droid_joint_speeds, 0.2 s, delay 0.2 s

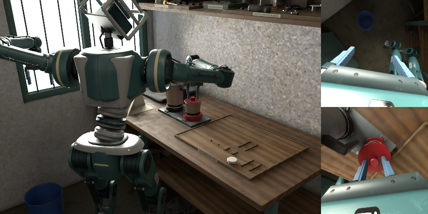R joints 67 53 -69 96 -104 93 31, 480 -287 145, 0 0 -100, 15 -99 0, 40. L joints 56 131 -56 129 111 -82 13, 196 475 285, -1 0 -100, 17 -99 0, 110. Torso joints 398. Base. Camera -1211 -536 779, 90 23 -38, 24 -97 -3

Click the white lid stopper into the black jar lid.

[-0.26, 0.69, 0.10, 0.68, 0.13, -0.16, 0.46, 0.45, -0.01, -0.01, -0.01, -0.02, -0.01, 0.00, 0.00, 0.00, 0.000, 0.000, 0.000, 0.00]
